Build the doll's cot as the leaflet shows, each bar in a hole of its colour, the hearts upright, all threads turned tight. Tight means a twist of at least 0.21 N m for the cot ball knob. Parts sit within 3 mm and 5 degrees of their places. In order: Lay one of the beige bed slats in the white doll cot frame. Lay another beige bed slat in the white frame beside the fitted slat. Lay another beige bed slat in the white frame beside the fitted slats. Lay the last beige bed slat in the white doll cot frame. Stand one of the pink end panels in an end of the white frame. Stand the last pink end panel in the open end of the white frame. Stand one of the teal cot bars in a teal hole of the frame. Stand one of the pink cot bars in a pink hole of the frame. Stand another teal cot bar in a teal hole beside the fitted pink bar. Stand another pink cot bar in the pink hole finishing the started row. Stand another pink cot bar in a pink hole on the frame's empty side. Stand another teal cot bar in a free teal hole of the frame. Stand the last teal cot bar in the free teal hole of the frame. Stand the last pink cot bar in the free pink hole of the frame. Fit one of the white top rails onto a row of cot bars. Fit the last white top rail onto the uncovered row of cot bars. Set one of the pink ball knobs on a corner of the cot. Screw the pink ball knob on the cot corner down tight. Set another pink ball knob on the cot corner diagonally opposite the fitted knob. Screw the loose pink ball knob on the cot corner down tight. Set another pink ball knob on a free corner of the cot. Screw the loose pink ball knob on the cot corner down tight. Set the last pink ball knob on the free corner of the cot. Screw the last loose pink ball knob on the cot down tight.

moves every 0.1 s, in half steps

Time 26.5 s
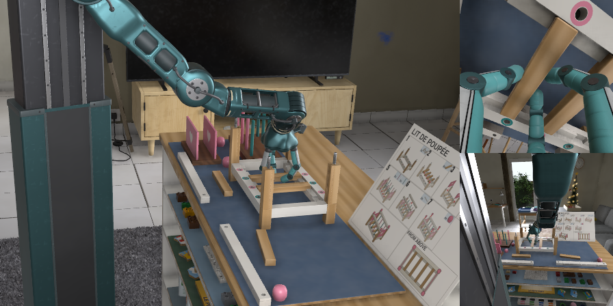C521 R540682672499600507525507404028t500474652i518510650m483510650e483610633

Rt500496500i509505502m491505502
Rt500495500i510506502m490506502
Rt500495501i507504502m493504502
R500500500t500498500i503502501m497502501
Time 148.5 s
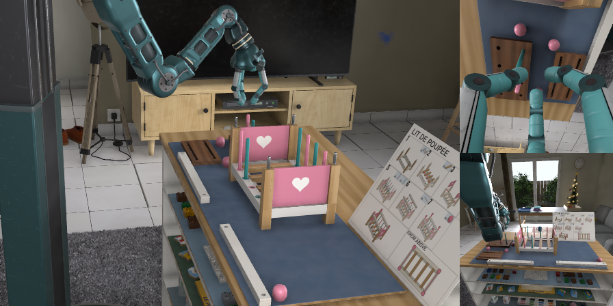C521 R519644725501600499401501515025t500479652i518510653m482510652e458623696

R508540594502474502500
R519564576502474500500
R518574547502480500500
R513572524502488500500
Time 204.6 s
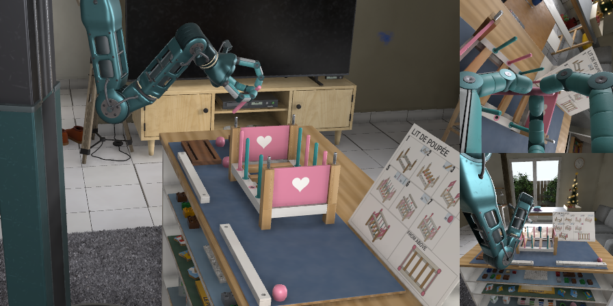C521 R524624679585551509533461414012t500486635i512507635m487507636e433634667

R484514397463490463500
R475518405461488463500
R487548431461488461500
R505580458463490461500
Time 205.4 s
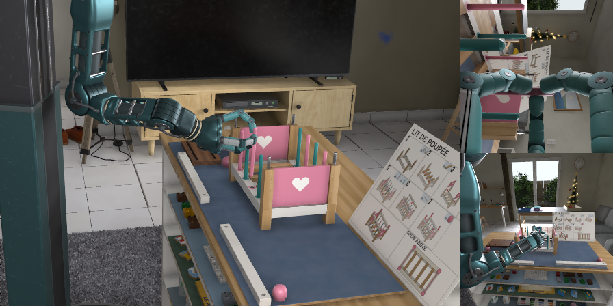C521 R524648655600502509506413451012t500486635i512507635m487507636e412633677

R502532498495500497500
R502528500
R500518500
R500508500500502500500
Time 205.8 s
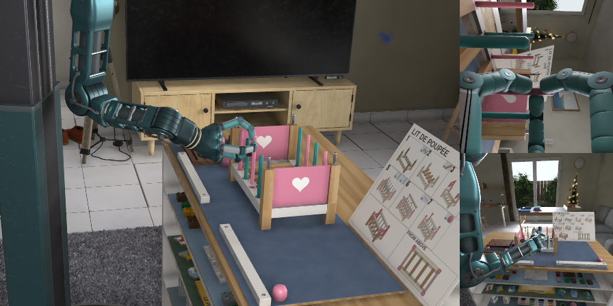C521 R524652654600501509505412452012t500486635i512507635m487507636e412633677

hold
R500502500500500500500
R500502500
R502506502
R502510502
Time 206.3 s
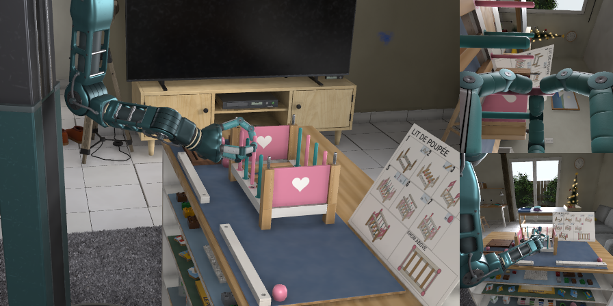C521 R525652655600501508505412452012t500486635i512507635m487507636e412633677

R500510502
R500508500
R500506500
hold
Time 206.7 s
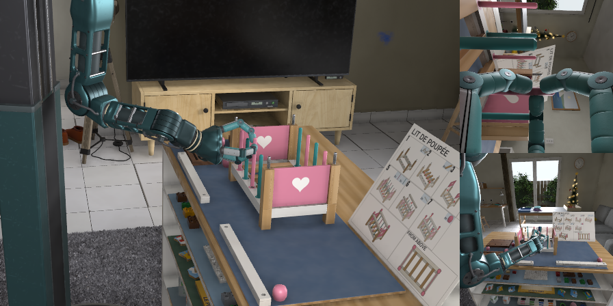C521 R525653655600501508505412452012t500486635i512507635m487507636e412633677

hold
R500506500
R500508500
R500508500
R500510500
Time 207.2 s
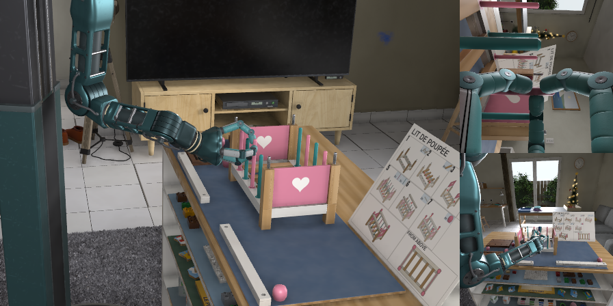C521 R525654655600501508505412452012t500486635i512507635m487507636e412633677

R500514500
R500516500
R500518500
R500518500
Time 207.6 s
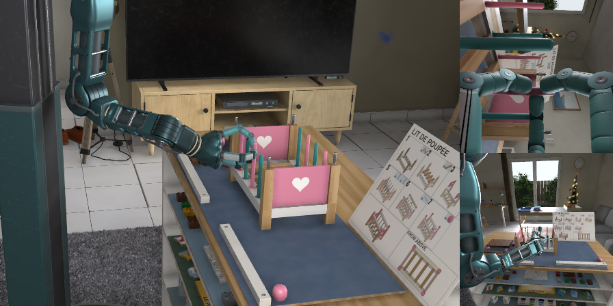C521 R525657655600501508504412452012t500486635i512507635m487507636e413633676

R500514500
R500510500
hold
hold
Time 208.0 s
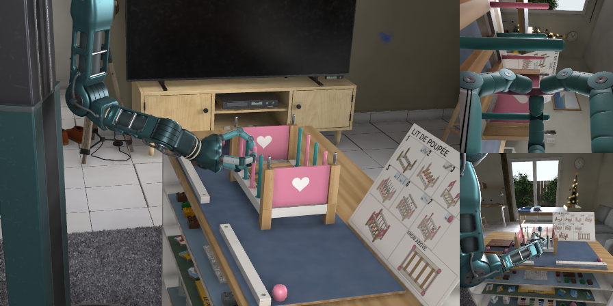C521 R525659655600501508505412452012t500486635i512507635m487507636e413633676

hold
Rt500501500i498499499m503498498
Rt500496501i503502500m498501500
Rt500490503i509505501m492504501
Rt500488503i510506501m491505501
Rt500492500i508505501m492505500
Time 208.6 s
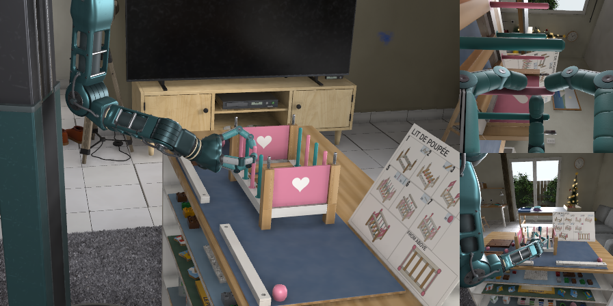C521 R525659655600501508505412452027t500477637i519511636m481511636e413633676

Rm496502500
Rm498501500
hold
R494502499
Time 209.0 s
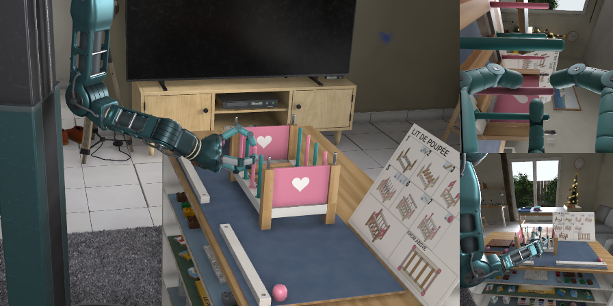C521 R525659655600501508505412452036t500474636i523513636m478513636e413633676

R481502498
R475502497499500506500
R477500499498500519500
R485498499498500527500
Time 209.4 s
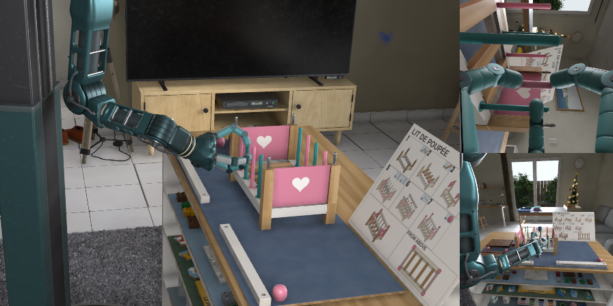C521 R521659654600505508508412453036t500473636i523513636m477513636e411633678

R492500500499500531500
R494500499497500533500
R496500499497500533500
R496500499496500529500
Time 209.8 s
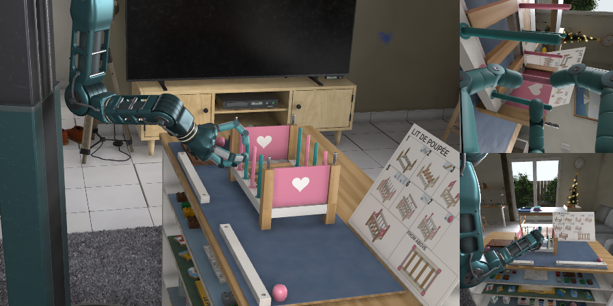C521 R518659654595531508531417454036t500474636i523513636m477513636e413633676

R496500499498498527500
R496500499498500521500
R498500500499500513500
hold
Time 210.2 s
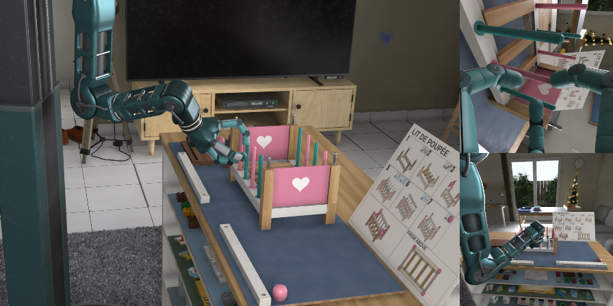C521 R517659654589546507544422456036t500474636i523513636m477513636e417634673

hold
hold
Rt500498502i502501502m498501502
Rt500486511i512507511m488507511
Rt500466517i530518517m469518517
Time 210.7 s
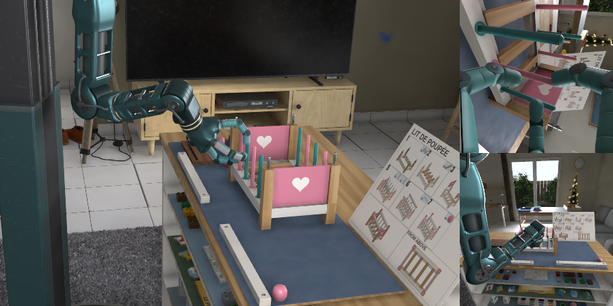C521 R517659654589546507544422456044t500469640i526515640m474515640e417634673

Rt500454514i541523514m459524514
Rt500459505i536521505m464521505
Rt500475499i522513499m478513499
hold
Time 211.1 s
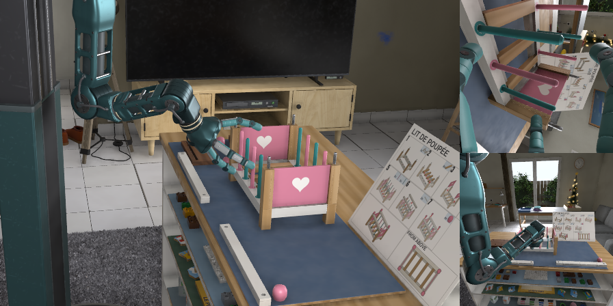C521 R517659654589546507544422456144t500419654i569540654m430540654e417634673

hold
hold
R488502482483492508500t500510500i496498500m505497500
R476502466466484514500t500513500i491495500m510494500
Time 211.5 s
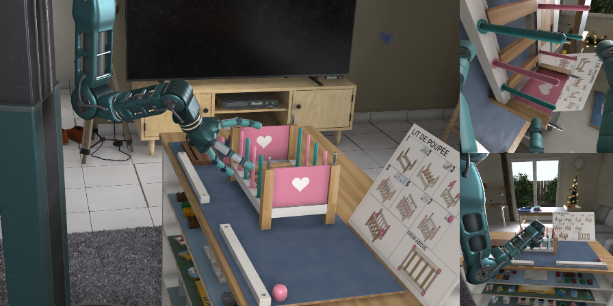C521 R517659654588547508545422457148t500416653i572542653m427542653e418634673

R472500457457478518500t500511499i491495499
R472502457457474518500t500507499i492495499m508495499
R483502461458470513500t500505499i491495499m509495499
R498504464461468509500t500504500i490494500m509495500
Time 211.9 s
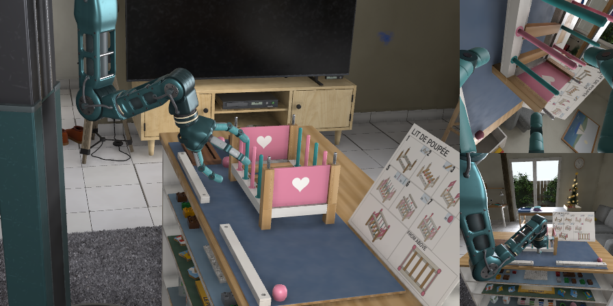C521 R510659644580560507560420497120t500432652i559534652m441534653e421634671

R503508467465466510500t500505500i490494500m510494500
R503510465468464511500t500507500i489494500m510494500
R498510464468464513500t500508500i490494500m510494500
R496510464468464515500t500508500i490494500m510494500
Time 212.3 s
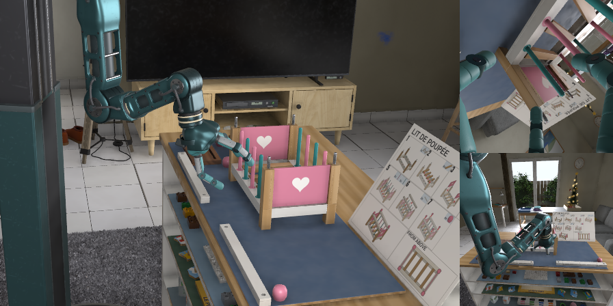C521 R511660637574567511562427529099t500438652i548528652m452528653e427634667

R492510463469464519500t500508500i490494500m510494500
R487510460470464521500t500508500i490494500m510494500
R480508457472464522500t500508500i490494500m510494500
R478506456473464526500t500511500i496497500m505497500
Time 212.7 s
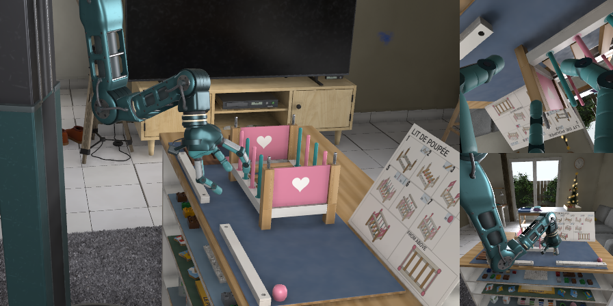C521 R508663629560579513558446561074t500448652i536521652m463521653e433634664

R474504455474464530500t500512500i496497500m505497500
R469502453474464532500t500512500i497498500
R465498450477466534500t500501500i496498499m504498499
R460496449479468537500t500503499i491495498m509495498
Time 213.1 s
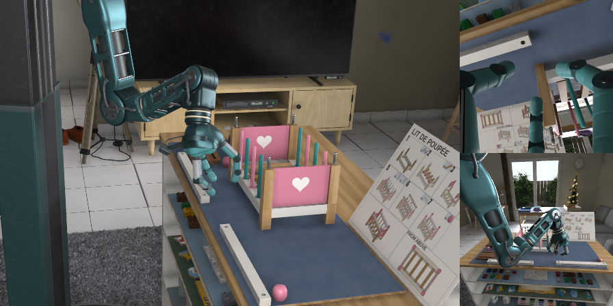C521 R501663618537592510548472583056t500462652i531518652m469518653e438633660

R458490450480468539500t500504500i499500500m501500500
R460490449482470539500t500504500i498499500m502499500
R485504442488478531500t500500501i503502501m496502501
R517522435493486522500t500501501
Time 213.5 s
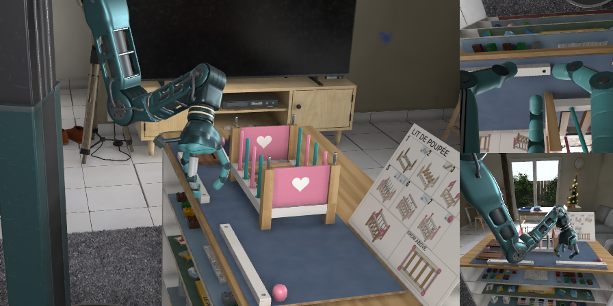C521 R492662605506600502530496595049t500465652i527516652m473516652e444631655

R541538434496492511500t500501500
R555548435
R562552437498500500500
R560552438
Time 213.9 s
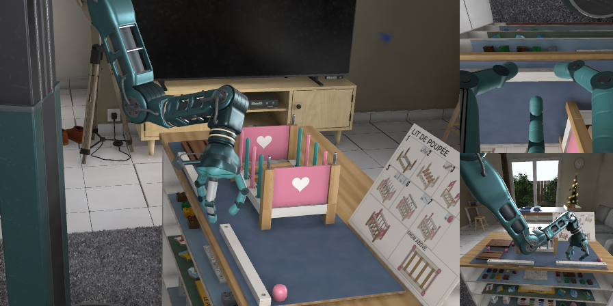C521 R501669592500600501527499596052t500466652i529517652m470517652e455626646

R559550440498500498500
R556548445
R539542463500500498500
R522536481
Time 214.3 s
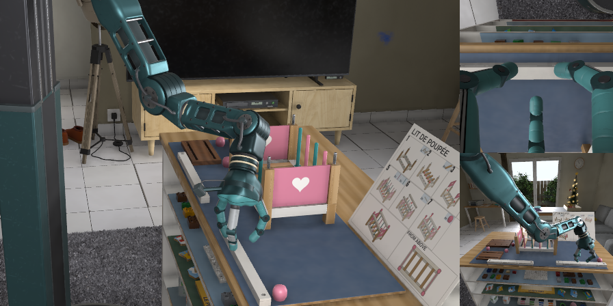C521 R512679580499600500526500596052t500466652i529517652m470517652e466617636

R508524492
R503512497
hold
hold
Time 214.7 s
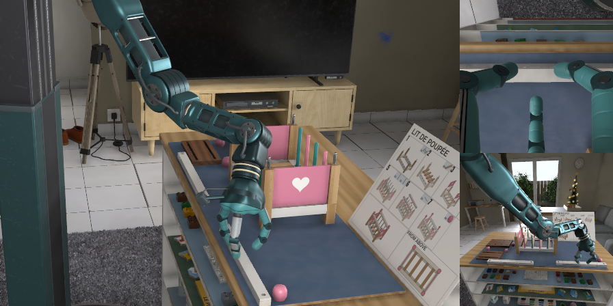C521 R514683578500600500526500596052t500466652i529517652m470517652e468615635

hold
R500520500
R500538500
R500542500
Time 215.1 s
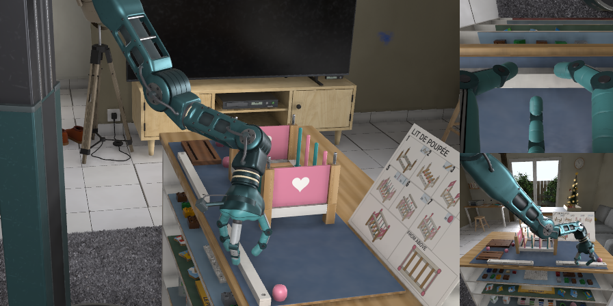C521 R514688578500600500526500596052t500466652i529517652m470517652e469614635

R502538500
R502524500
hold
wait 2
Rt500505500i495497500m505497500
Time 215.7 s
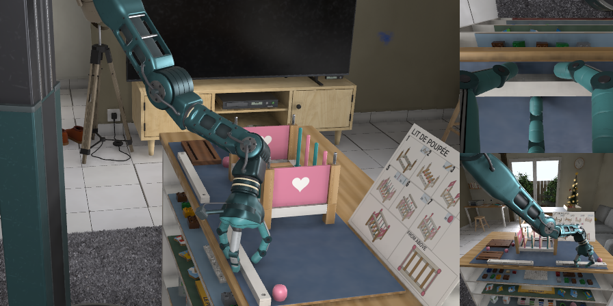C521 R514692578500600500526500596052t500466652i529517652m470517652e470613633

Rt500511500i491495500m510494500
Rt500512500i491495500m510494500
Rt500503499i495497498m505497498
Rt500505497i492495496m508495496
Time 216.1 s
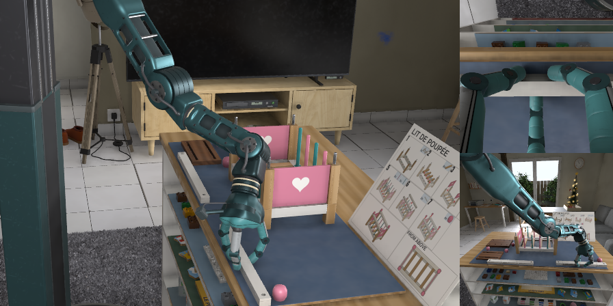C521 R514692578500600500527500596033t500476652i521512652m478513653e470613633

Rt500508496i489493495m513493494
R502492498m512493495
R502470498t500506498
R505444497500504500500
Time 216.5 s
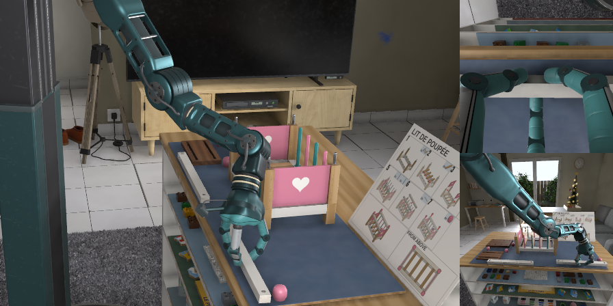C521 R514689578500600500527500596028t500479650i517510650m478513652e469614634

R511420494500514500500
R514404491500522500500
R518398488500526500500
R520398487500526502500
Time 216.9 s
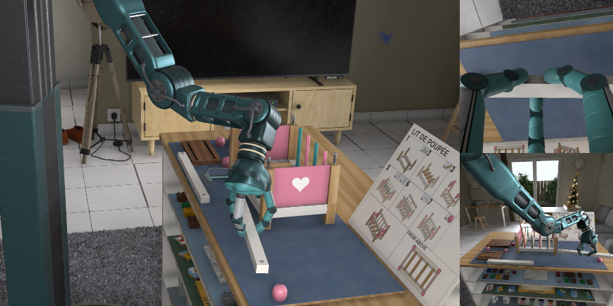C521 R517669576500600500540500592028t500479650i517510650m478513652e471611633

R522396487500526502500
R520398487500526500500
R518400488500526500500
R516412488502522500500
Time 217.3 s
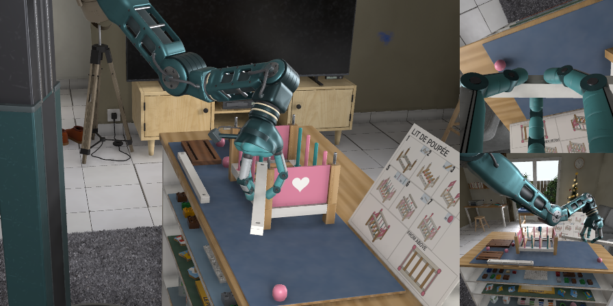C521 R521646573500600499558500582028t500479650i517510650m478513652e479601628

R514436491502516502500
R509464494500510502500
R506484499
R502496500500502500500
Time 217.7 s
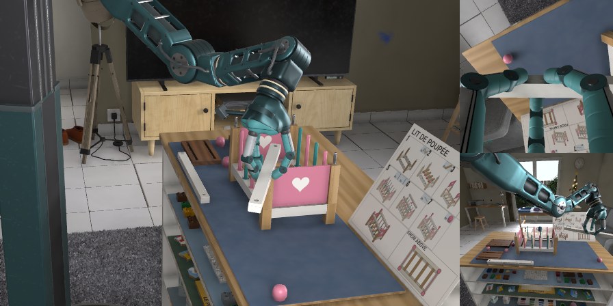C521 R523636572500600500564500577028t500479650i517510650m478513652e483594625

hold
hold
hold
B496500504
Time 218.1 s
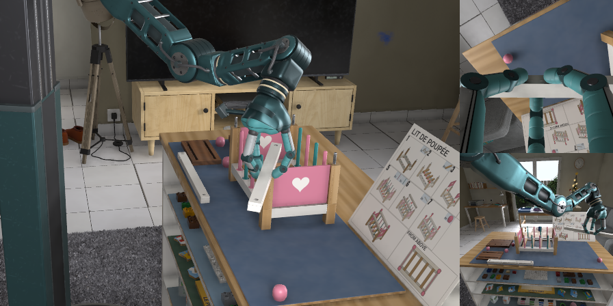C521 R523636572500600500565500576028t500479650i517510650m478513652e483593624

B485500517
B471499535
R493498504 B458498551
R491494506 B449497560
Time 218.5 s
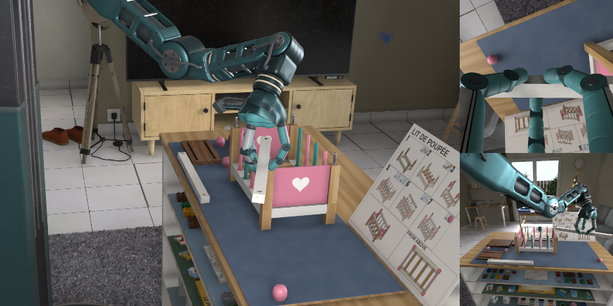C521 R521636587499600500555500583028t500479650i517510650m478513652e476593632

B445497563
B447497561
B454498553
B466499540
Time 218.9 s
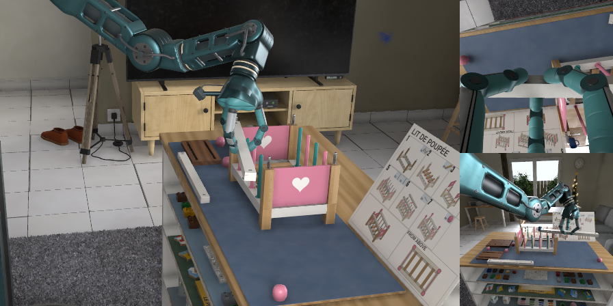C521 R510635607500600500540500592028t500479650i517510650m478513652e459593645

B481499522
R506506499 B497500511
R506506499 B514500514
B530500531
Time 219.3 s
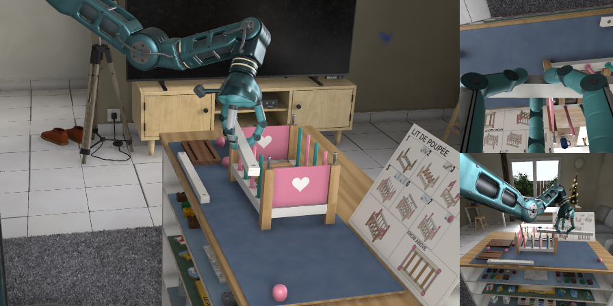C521 R513635614500600500535500594028t500479650i517510650m478513652e457594649

R511508506 B543501548
B551502560
B555503565
B554503562
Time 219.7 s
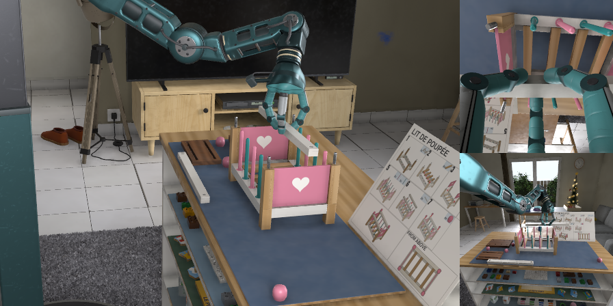C521 R543636649500600500518500598028t500479650i517510650m478513652e479594671

B548502554
B536502541
B522501526
hold
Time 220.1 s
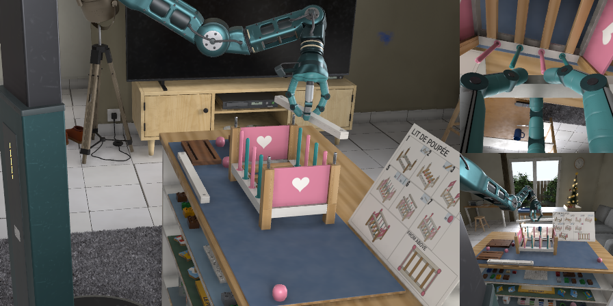C521 R557636674499600499507501600027t500479650i517510650m478513652e493593691

R492496490
hold
hold
hold
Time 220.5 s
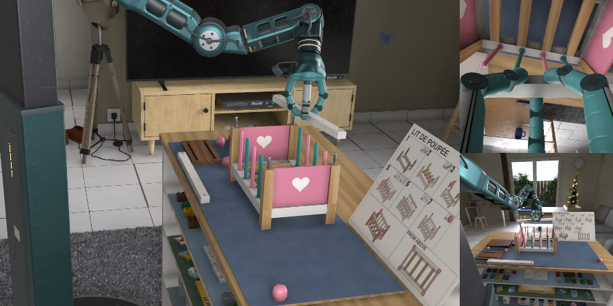C521 R555635671500600500508500600027t500479650i517510650m478513652e492594691

hold
hold
hold
hold
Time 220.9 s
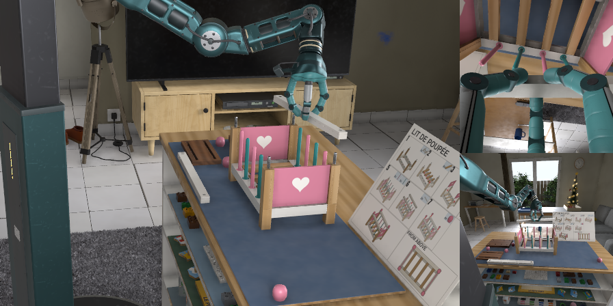C521 R555636671500600500508500600027t500479650i517510650m478513652e493594691

hold
R514516499501516496500
R524528499504530491500
R520530498504526491500
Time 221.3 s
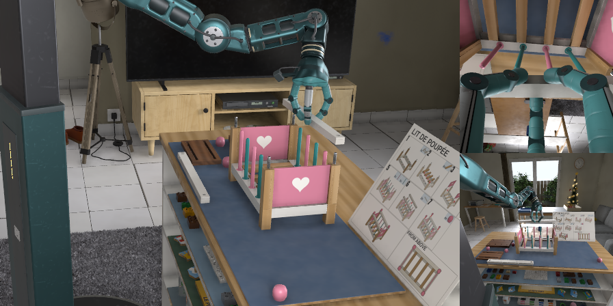C521 R559639671504600501521498598027t500479650i517510650m478513652e494591690

R512528497503514495500
R505518497502506498500
R502510500
hold
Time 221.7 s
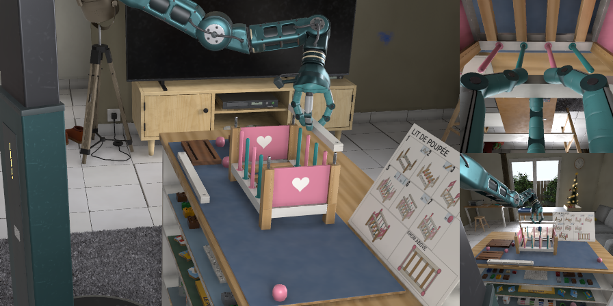C521 R560642671506600502525496597027t500479650i517510650m478513652e495589689

hold
hold
hold
R500508500
R500512500498500500500
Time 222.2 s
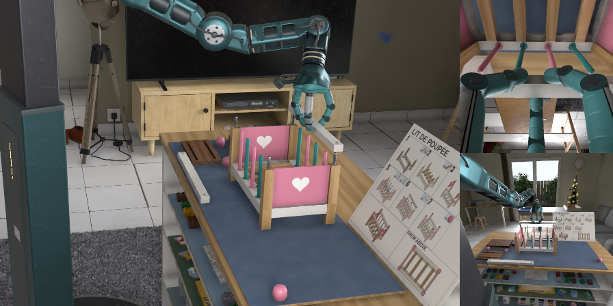C521 R560643671506600502525497597027t500479650i517510650m478513652e495589689

R500512500
R502510502
R502508500
R502508500
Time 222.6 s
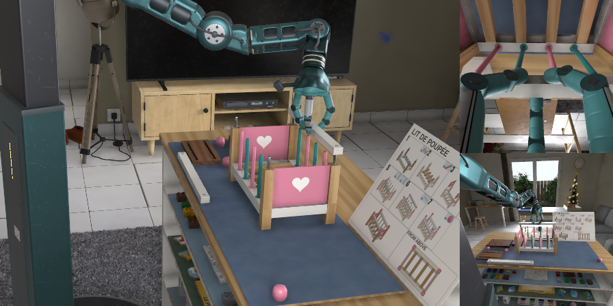C521 R560645671505600501525497597027t500479650i517510650m478513652e495589690

hold
R500504500
R500504500
R500506500
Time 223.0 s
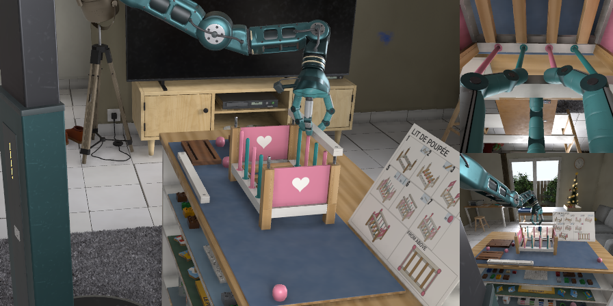C521 R560646671505600501525497597027t500479650i517510650m478513652e495589690

hold
hold
hold
R500510500
R500520500
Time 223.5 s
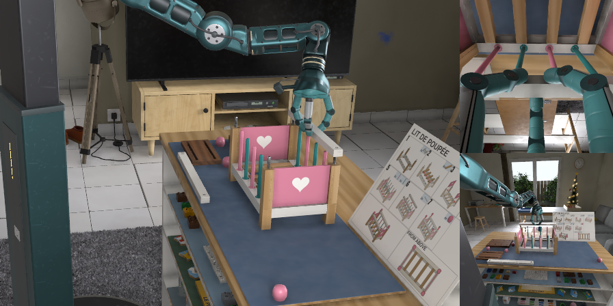C521 R560647671505600501525497597027t500479650i517510650m478513652e495589690

R500524500
R500522500502500500500
R500520502
R500520500
